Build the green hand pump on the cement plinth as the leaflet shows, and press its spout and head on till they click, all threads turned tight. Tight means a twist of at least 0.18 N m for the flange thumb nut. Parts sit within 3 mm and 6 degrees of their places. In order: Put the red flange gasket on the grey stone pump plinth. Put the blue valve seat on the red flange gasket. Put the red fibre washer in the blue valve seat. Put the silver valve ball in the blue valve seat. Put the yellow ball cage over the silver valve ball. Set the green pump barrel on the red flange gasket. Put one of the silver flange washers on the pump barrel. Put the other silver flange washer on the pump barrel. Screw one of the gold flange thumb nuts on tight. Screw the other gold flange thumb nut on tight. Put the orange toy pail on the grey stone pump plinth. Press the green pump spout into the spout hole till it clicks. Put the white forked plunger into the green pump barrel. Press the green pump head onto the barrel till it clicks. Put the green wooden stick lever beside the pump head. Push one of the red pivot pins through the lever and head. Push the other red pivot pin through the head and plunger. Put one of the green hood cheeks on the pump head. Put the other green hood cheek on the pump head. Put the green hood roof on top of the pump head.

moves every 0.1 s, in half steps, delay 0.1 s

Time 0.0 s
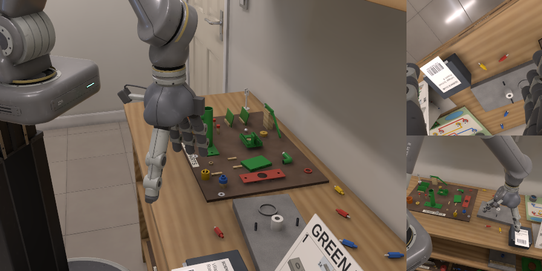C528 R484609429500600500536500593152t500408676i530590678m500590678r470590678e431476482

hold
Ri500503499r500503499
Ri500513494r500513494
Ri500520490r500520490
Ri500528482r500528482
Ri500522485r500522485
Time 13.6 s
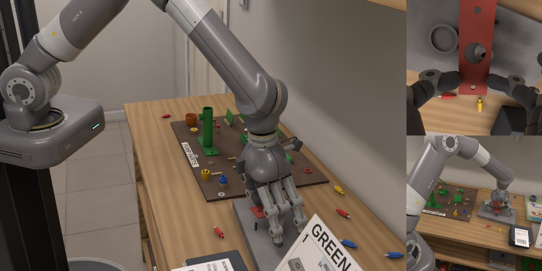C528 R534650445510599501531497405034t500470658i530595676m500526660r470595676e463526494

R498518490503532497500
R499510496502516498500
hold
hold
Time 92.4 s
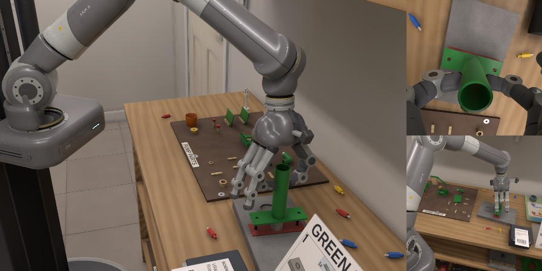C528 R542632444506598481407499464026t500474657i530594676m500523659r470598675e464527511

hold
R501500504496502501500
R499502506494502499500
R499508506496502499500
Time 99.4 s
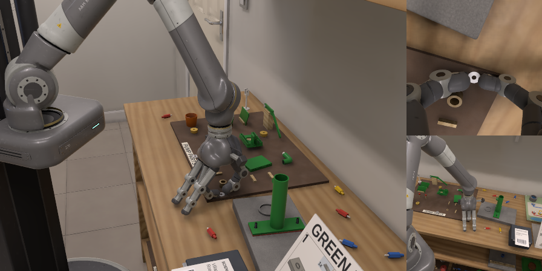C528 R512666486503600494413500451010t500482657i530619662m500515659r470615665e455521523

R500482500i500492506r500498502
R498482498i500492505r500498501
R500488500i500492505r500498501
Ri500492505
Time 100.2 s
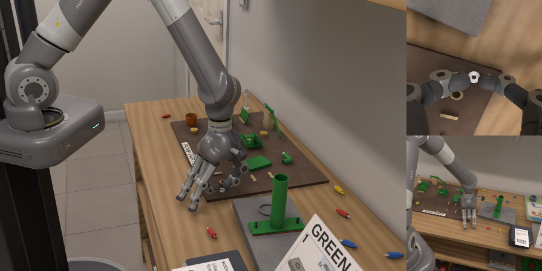C528 R512662486503600494413500451009t500483658i530602673m500515660r470606672e453519523

R492478490500476500500
R489470488498460500500
R487466486496446501500
R486460481496438499500
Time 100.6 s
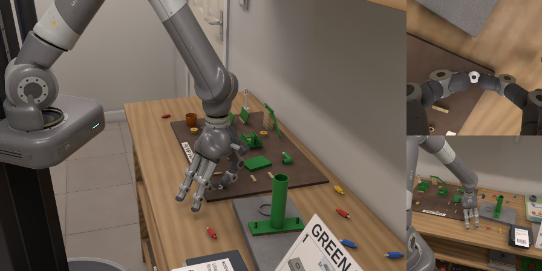C528 R510657484505600494427499432009t500483658i530600674m500515660r470606672e447514518

R485454477495436497500
R486446472493436497500
R489440470491436496500
R492438465491436496500
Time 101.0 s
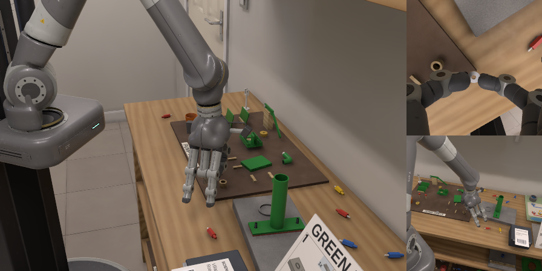C528 R507646478510599493468496405009t500483658i530600674m500515660r470606672e435506510

R495436460489436496500
R505438456487436495500
R513442454485436495500
R522446452483438498500
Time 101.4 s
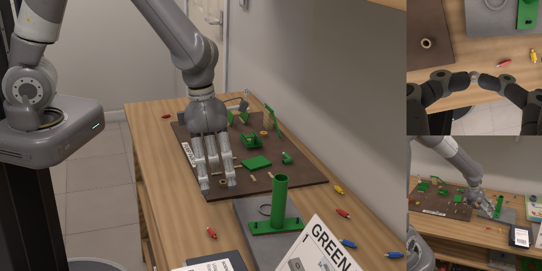C528 R507632469519598491517488402009t500483658i530600674m500515660r470606672e424500503

R533452452483438498500
R543460452484438499500
R549466451482438500500
R555474451482438502500
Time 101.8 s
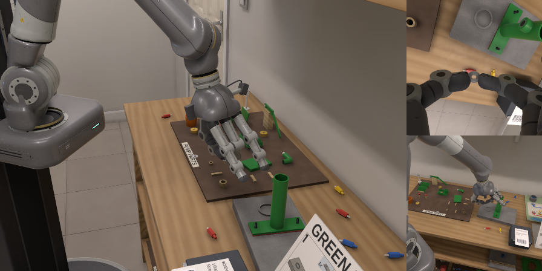C528 R515622458525596489559476423009t500483658i530600674m500515660r470606672e424501499

R558480455482438504500
R562486458483438508500
R564490457486438509500
R567496459488438509500
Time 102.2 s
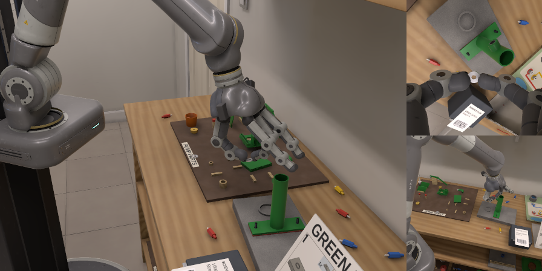C528 R529618449526596489589472463009t500483658i530600674m500515660r470606672e434505493

R567500461488436511500
R566504463489436515500
R565510468491436516500
R560518473493436516500
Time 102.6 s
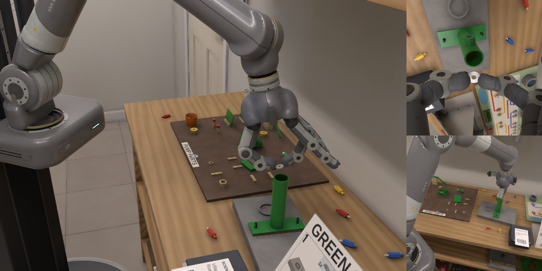C528 R543618441520598493597481511009t500483658i530600674m500515660r470606672e449515484

R553526478498436517500
R544532486500436518500
R537538492502436518500
R530544498504436520500
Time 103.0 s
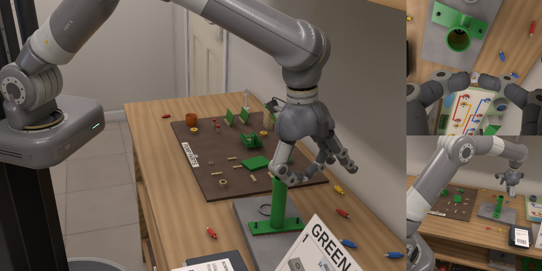C528 R554625437508600499582494557009t500483658i530600674m500515660r470606672e463531475

R522552506508440519500
R513560512510454516500
R506560517510470516500
R498558521507484515500
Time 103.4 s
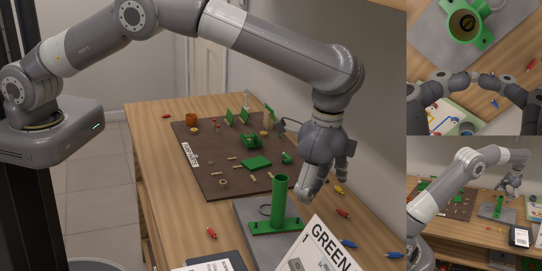C528 R558636438493600505554499584009t500483658i530600674m500515660r470606672e473549470

R496556521505496515500
R492546520505500513500
R492540518505500511500
R493532516504500509500
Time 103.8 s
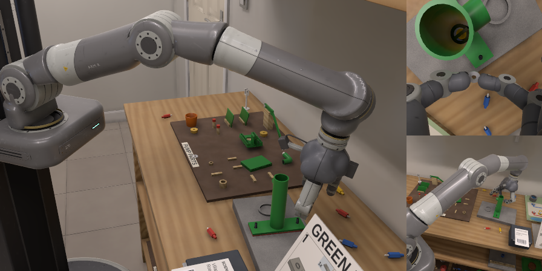C528 R556648443482598509550501587009t500483658i530600674m500515660r470606672e478560470

R493526514504500507500
R494522511
R494520510501500504500
R495512505
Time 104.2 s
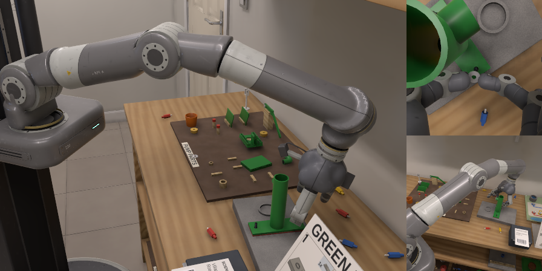C528 R555653446477597511550501587009t500483658i530600674m500515660r470606672e480564471

hold
hold
R500502502
R500506502500500498500
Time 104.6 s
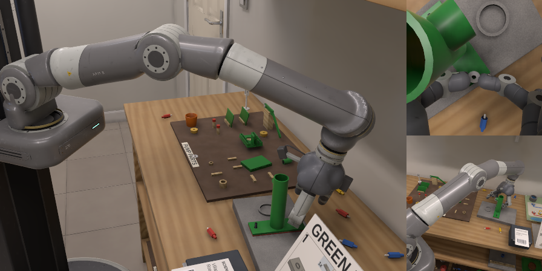C528 R554654447476597511550502587009t500483658i530600674m500515660r470606672e480565471

R500512502
R498514500
R500512500
hold
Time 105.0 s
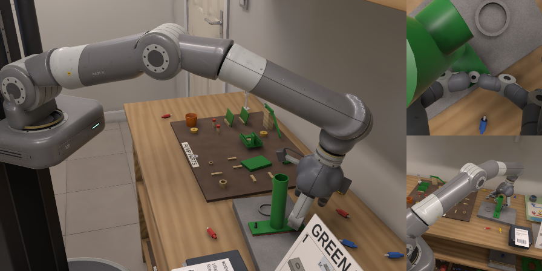C528 R554657447477597511550502587009t500483658i530600674m500515660r470606672e480565471

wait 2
Rt500502499m500498499r500503498
Rt500499500m500499500r500501500
Rt500498500m500502500
Rt500497500m500503500
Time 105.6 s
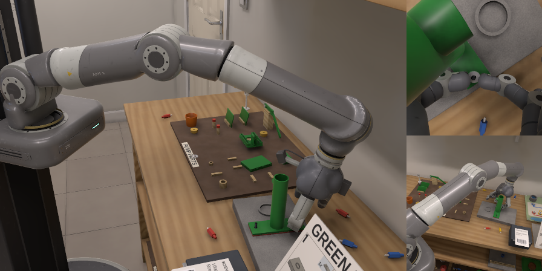C528 R554657447477597511550502587009t500482658i530600674m500515660r470606672e480565471

Rt500496500i500504498m500504500r500504498
Ri500514491r500511492
Rt500499500i500516490r500511492
Ri500517487r500511491
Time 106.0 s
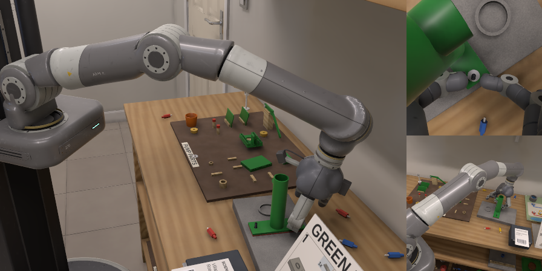C528 R554657447477597511550502587016t500479658i530608670m500518660r470611668e480565471

R502488500i500512490
R506466499i500506495r500506495
R510440500500498498500i500508493r500505496
R511422504499496496500r500505496
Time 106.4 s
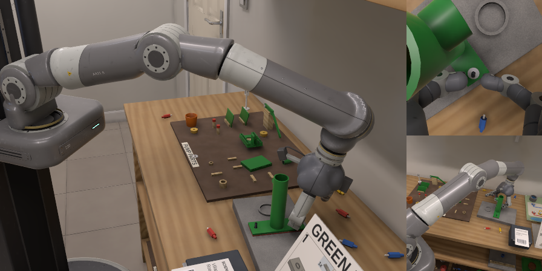C528 R555652447477597511550502587017t500479658i530619662m500519660r470616664e480563471

R507408515499494494500i500504496r500505496
R500398529499492494500r500505496
R489402543499490494500i500502498r500505496
R477420556499490494500i500504496
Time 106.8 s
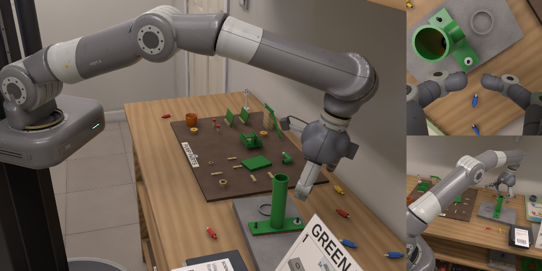C528 R556632451482598509545500589017t500479658i530621660m500519660r470621660e475548476

R464446569499490494500
R452472582499492494500
R443490588499492494500e441414550
R436508594499490494500i500503498e439424550
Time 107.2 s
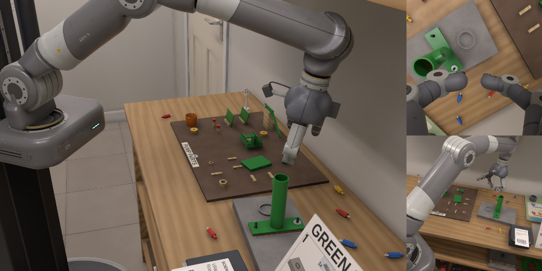C528 R548622467486599507539499592017t500479658i530622659m500519660r470625657e462527485

R431524599497490495500
R428536600497490495500
R427544598499490494500
R429550595499492496500
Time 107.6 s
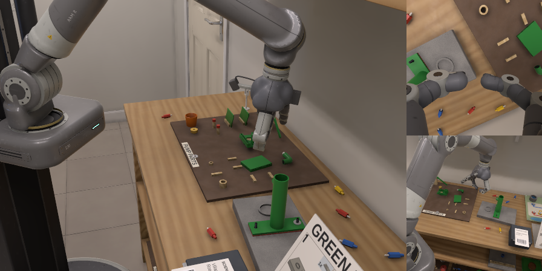C528 R532628488491600503531499595017t500479658i530624657m500519660r470625657e449514494

R430552593499494496500
R430552593500496498500
R428550593
R430550593500498500500
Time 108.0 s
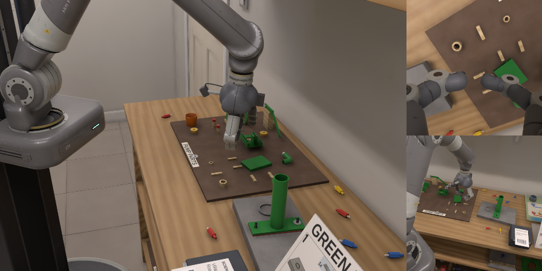C528 R517640509494600502528500596017t500479658i530625657m500519660r470625657e443510501

R432550591
R436548583
R443544576
R452542564
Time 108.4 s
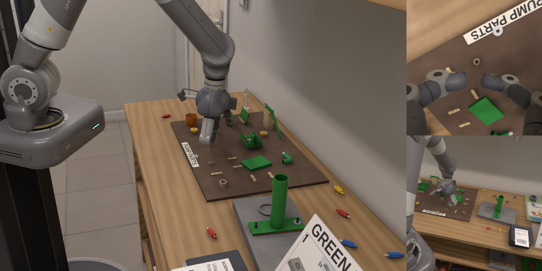C528 R502651528494600502527500596017t500479658i530625657m500519660r470625657e442509508

R463540547
R476536530
R485528518
R493514508
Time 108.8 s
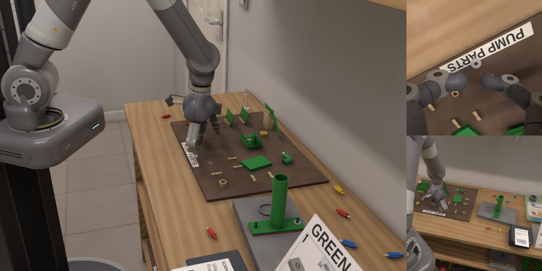C528 R495659537493600502527500596017t500479658i530625657m500519660r470625657e445511512

hold
hold
hold
R502518498
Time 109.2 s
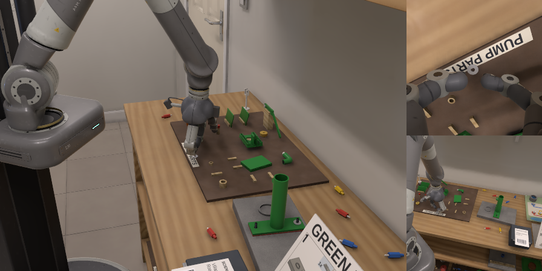C528 R494660538494600502527500596017t500479658i530625657m500519660r470625657e445511512

R502534498
R502534498
R500524500t500504500m500496500
R498512500t500505500m500495500
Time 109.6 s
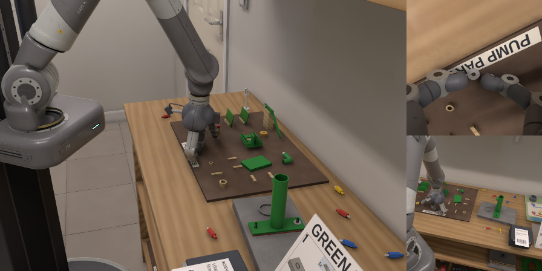C528 R494666537493600502527500596016t500479658i530625657m500519660r470625657e450515513

hold
Rt500503501m500496501
Rt500499499i500499501m500498499r500499501
Rt500501499i500493506m500496498r500494505
